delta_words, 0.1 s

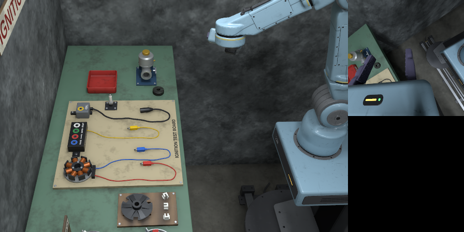R 230 711 1102, 25 66 71, 94 0 -33, 72. Camera 977, 3 69 73, 100 -4 0

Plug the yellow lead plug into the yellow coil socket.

R left 33 down 13 near 16 tipnear 3 tipleft 4
